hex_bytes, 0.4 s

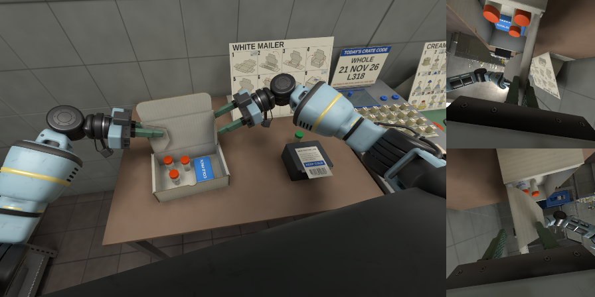R -13 398 414, -89 37 -26, 28 0 -96, 62. L -188 396 375, 90 37 23, -24 0 97, 9. Base. Head -15 52. Camera 1369, 0 79 62, 100 0 0

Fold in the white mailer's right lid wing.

73679495D7BC80A7DF708800800800800800800FFF800800800800800
